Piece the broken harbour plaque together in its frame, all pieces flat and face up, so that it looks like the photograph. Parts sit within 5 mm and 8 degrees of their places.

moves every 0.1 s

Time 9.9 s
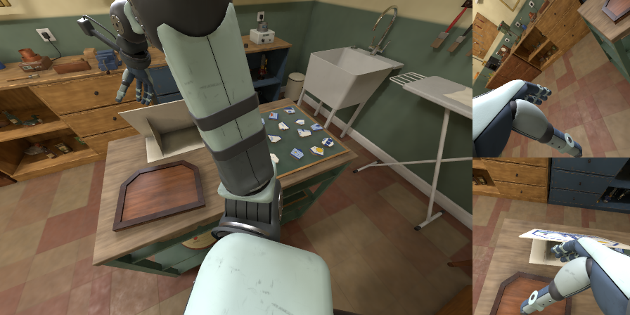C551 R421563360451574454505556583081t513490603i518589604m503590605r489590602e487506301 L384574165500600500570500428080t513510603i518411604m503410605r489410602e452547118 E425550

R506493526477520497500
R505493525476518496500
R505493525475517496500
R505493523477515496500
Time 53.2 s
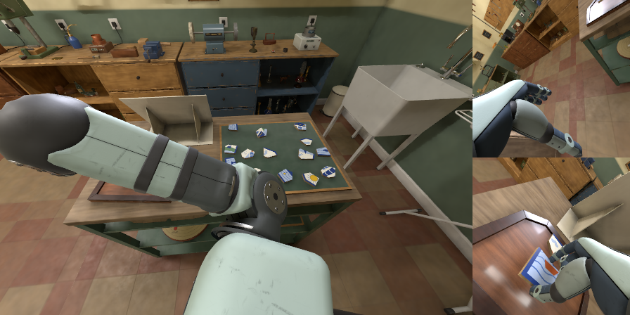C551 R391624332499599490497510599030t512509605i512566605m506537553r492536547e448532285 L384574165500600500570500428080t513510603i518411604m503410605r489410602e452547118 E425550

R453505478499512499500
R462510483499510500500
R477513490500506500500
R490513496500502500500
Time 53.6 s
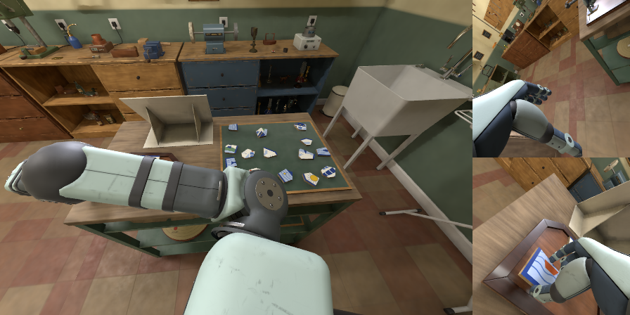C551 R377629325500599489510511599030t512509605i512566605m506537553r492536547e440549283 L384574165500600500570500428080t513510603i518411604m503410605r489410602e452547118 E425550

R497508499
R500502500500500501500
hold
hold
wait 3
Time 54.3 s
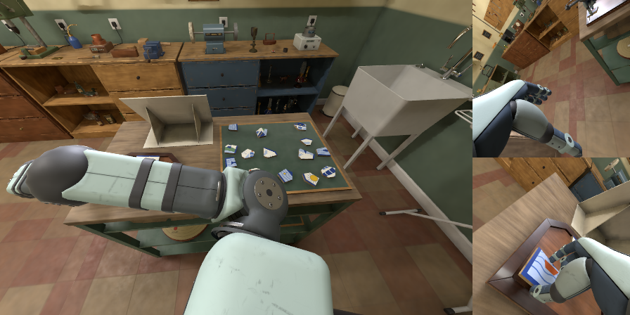C551 R376630325499599489510511599030t512509605i512566605m506537553r492536547e439551283 L384574165500600500570500428080t513510603i518411604m503410605r489410602e452547118 E425550

R501500501
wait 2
R502501501
R504501503500500501500
R505501504
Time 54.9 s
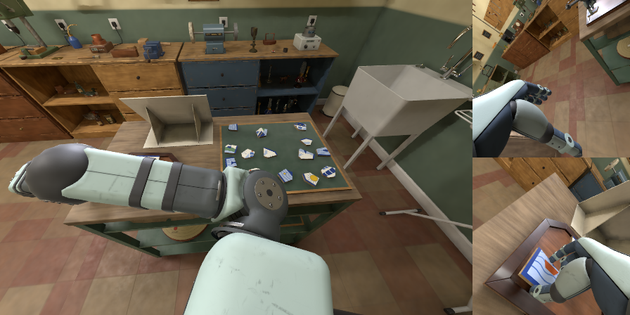C551 R377630326498599489510511599030t512509605i512566605m506537553r492536547e439550283 L384574165500600500570500428080t513510603i518411604m503410605r489410602e452547118 E425550

R504503502500499501500
R502505501
R501506501
R501506501
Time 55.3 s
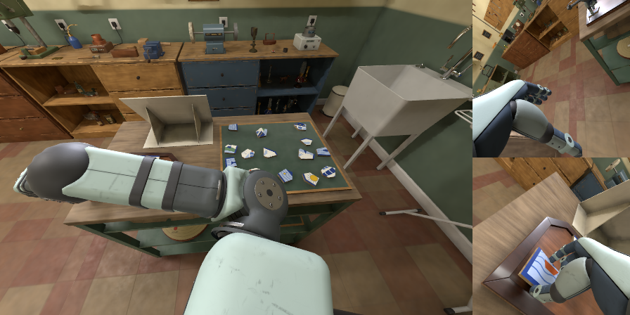C551 R377632326498599489509511599030t512509605i512566605m506537553r492536547e439550284 L384574165500600500570500428080t513510603i518411604m503410605r489410602e452547118 E425550

R501507501
R501507500
R501507500
R501506500
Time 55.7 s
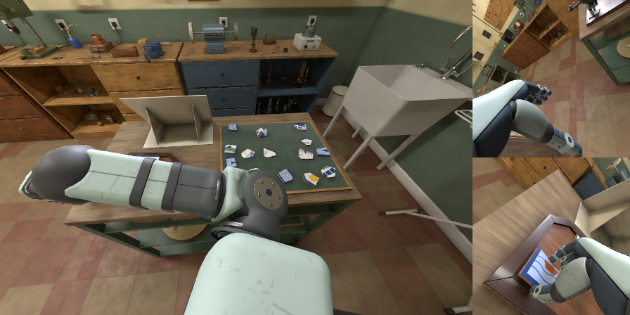C551 R377635326498599489509511599030t512509605i512566605m506537553r492536547e439552284 L384574165500600500570500428080t513510603i518411604m503410605r489410602e452547118 E425550

R500504499
R500502499
R501501499
hold
R501501500
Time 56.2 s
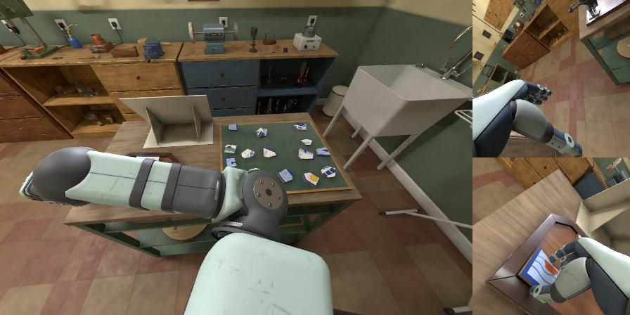C551 R377636325498599489509511599030t512509605i512566605m506537553r492536547e438553284 L384574165500600500570500428080t513510603i518411604m503410605r489410602e452547118 E425550

hold
hold
R501501499
R500501499
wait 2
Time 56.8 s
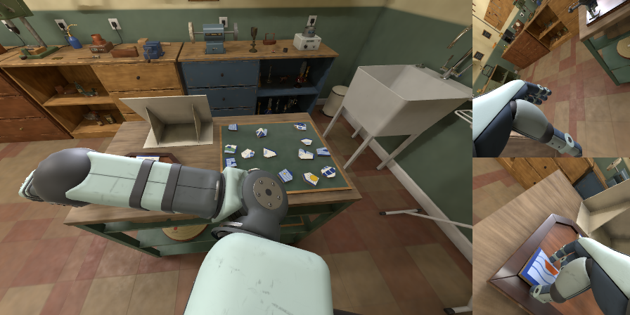C551 R377636325498599489509511599030t512509605i512566605m506537553r492536547e438553284 L384574165500600500570500428080t513510603i518411604m503410605r489410602e452547118 E425550

R501501500t500510499i502491499
Rt500503500i501497500
Rt500499500i499500500
Ri499500500
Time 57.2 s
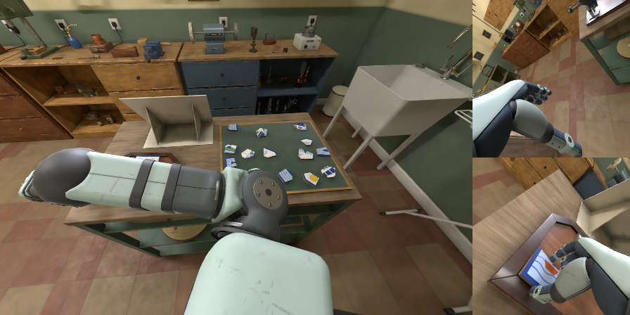C551 R377636325498599489509511599032t512508605i512567605m506537553r492536547e438553284 L384574165500600500570500428080t513510603i518411604m503410605r489410602e452547118 E425550

Rt500499500i500501500
Rt500499500
Rt500497500i500503500
Rt500495500i500506500m500499503r500499502
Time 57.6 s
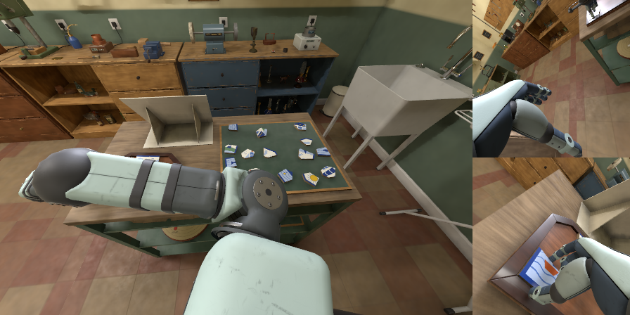C551 R377636325498599489509511599035t512506605i512569605m506537553r492536547e438553284 L384574165500600500570500428080t513510603i518411604m503410605r489410602e452547118 E425550

Rm500500505r500499504
Rt501498500i501504500m500500505r500499506
Rt501501500i501502500m500500505
Rt501502500m500500504r500499504
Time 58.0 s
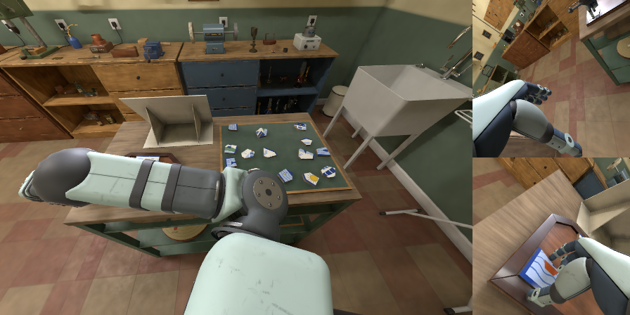C551 R377636325498599489509511599039t513504605i513573605m506537559r492534553e438553284 L384574165500600500570500428080t513510603i518411604m503410605r489410602e452547118 E425550

Rt500502500m500500504
Rr500500502
hold
R501499500
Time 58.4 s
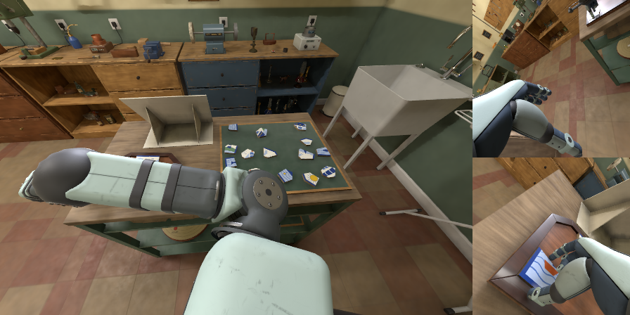C551 R377636325498599489509511599038t513505605i513574605m506537562r492534555e438553284 L384574165500600500570500428080t513510603i518411604m503410605r489410602e452547118 E425550

R501493500
R503485501501501500500
R513477506502501500500
R526473512503500500500i500499500
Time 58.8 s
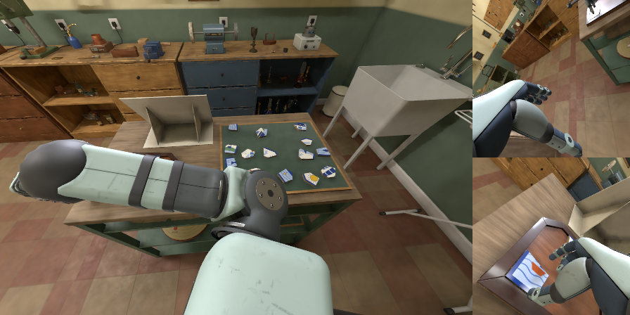C551 R380628327498600491510509599038t513505605i513574605m506537562r492534555e440548283 L384574165500600500570500428080t513510603i518411604m503410605r489410602e452547118 E425550

R542481519502500500500
R555492525501501499500
R560499528
R561501528500501500500
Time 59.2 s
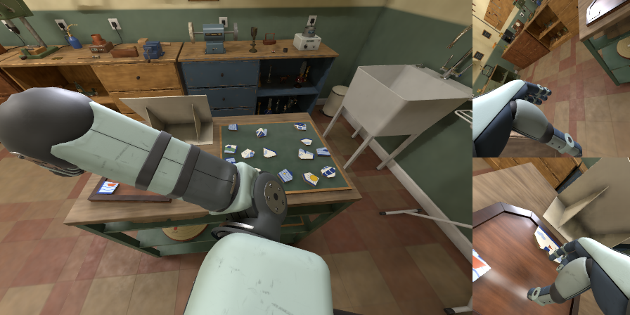C551 R403624338498600493510507599037t513505605i513573605m506537562r492534555e449531286 L384574165500600500570500428080t513510603i518411604m503410605r489410602e452547118 E425550

R562502528501501500500e521476512
R562502528501501499500e519480512
R562502527
R562502527500501499500
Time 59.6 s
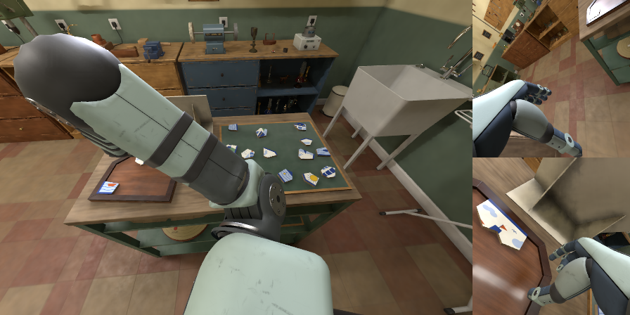C551 R430624350498600494511506599037t513505605i513573605m506537562r492534555e458521293 L384574165500600500570500428080t513510603i518411604m503410605r489410602e452547118 E425550

R562502527
R562502527501501500500i500501500
R563502525501501500500
R563502525501501499500
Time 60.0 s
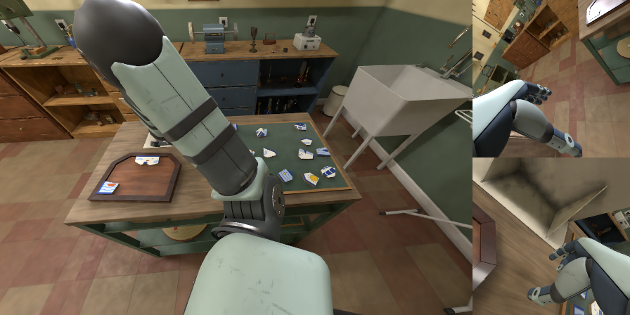C551 R454624360498600495513505599038t512505605i513574605m506537562r492534555e469516303 L384574165500600500570500428080t513510603i518411604m503410605r489410602e452547118 E425550

R563502524
R563502523501501500500
R563502523e534496526
R564503522500501499500t500499500e522501520
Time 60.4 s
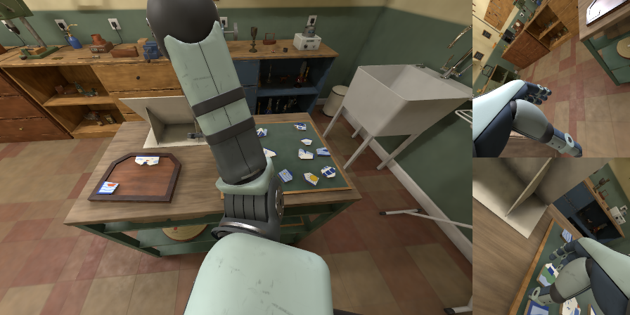C551 R485625371498600496514504599038t512505605i513574605m506537562r492534555e483513316 L384574165500600500570500428080t513510603i518411604m503410605r489410602e451547118 E425550

R564503520500501499500e510506517
R564502520501501500500e506510520
R565501519501501500500e508514525
R566501518501501500500e517515528
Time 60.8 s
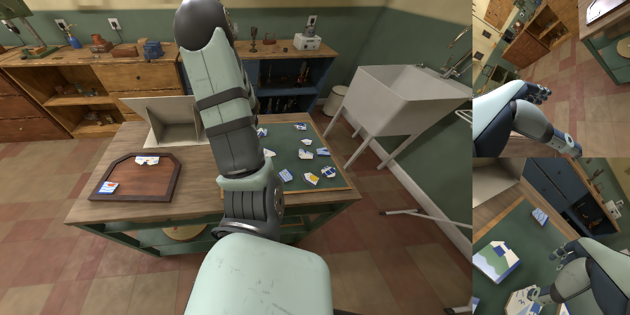C551 R513625379499600496516504599038t512505605i513574605m506537562r492534555e488517325 L384574165500600500570500428080t513510603i518411604m503410605r489410602e452547118 E425550

R566501517501501500500e523517530
R566502515501501500500e524521531
R566502512501501500500e529523529
R567502511501501500500e532526528
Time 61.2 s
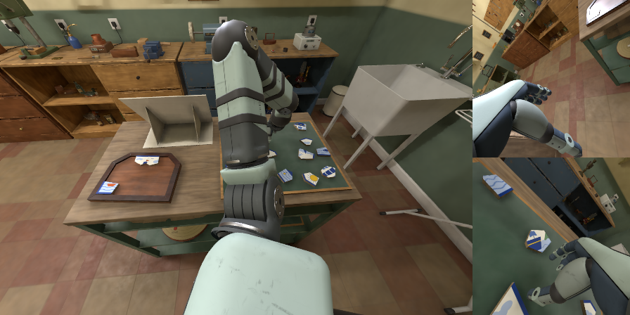C551 R542625386499600498517502598038t512505605i513574605m506537562r492534555e499526338 L384574165500600500570500428080t513510603i518411604m503410605r489410602e451547118 E425550

R567502508501501500500e532532528
R567502506501501500500e534538526
R567502503502501500500e536546524
R565503500i500501500e540548518
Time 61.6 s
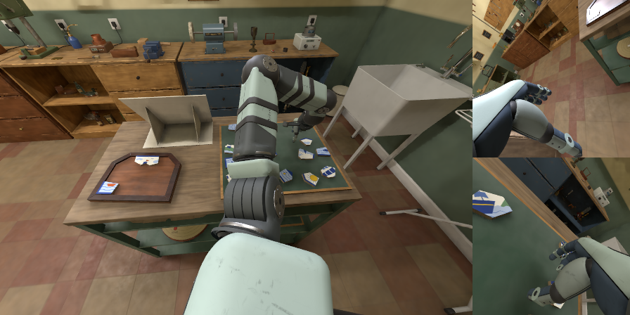C551 R571625388499600499518501598038t512505605i513574605m506537562r492534555e515543350 L384574165500600500570500428080t513510603i518411604m503410605r489410602e451547118 E425550

R558506499501501500500e539549512
R546511498e533551507
R529514498e522540503
R514515499e512526501
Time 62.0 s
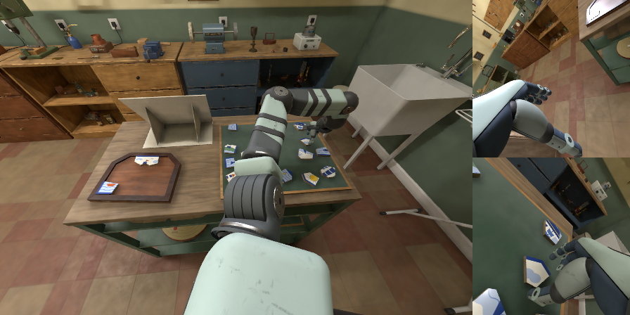C551 R588629387499600499519501598039t512504605i513575605m506537562r492534555e529564353 L384573165500600500570500428080t513510603i518411604m503410605r489410602e451547118 E425550

R506509499e504511500
Re500503500
hold
hold
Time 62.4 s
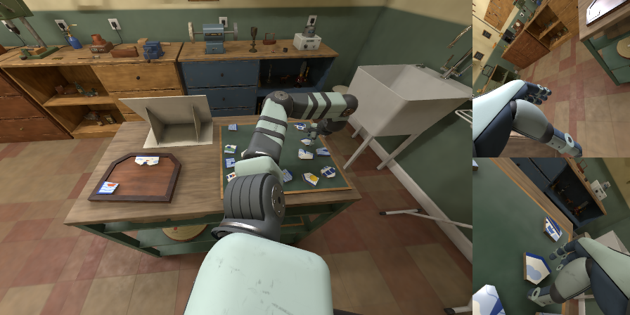C551 R589631387499600500519500598039t512504605i513575605m506537562r492534555e530567354 L384574165500600500570500428080t513510603i518411604m503410605r489410602e451547118 E425550

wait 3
R500501500
hold
hold
R499502502500500499500
R497503505501500498500
R498503504
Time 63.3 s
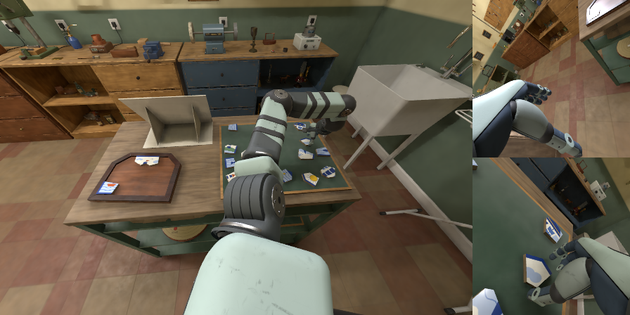C551 R588631388501600500519499598039t512504605i513575605m506537562r492534555e529566354 L384574165500600500570500428080t513510603i518411604m503410605r489410602e451547118 E425550

R500503501e499504501
R501507499
R500510500t500501500i500498500
R500509500t500503500i500496500
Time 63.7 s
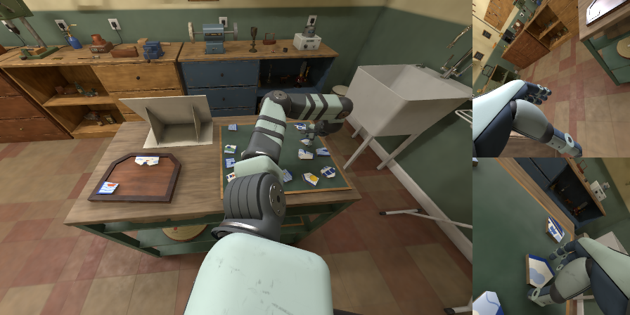C551 R588634389501600501519499598039t512504605i513574605m506537562r492534555e529567354 L384574165500600500570500428080t513510603i518411604m503410605r489410602e451547118 E425550

R500505500t500507500i500492500m500500498r500500498
R500503500t500499500i500499500m499500500r500499500
Rt500498500i500503500r500500501
Ri500504500m500500501r500500501
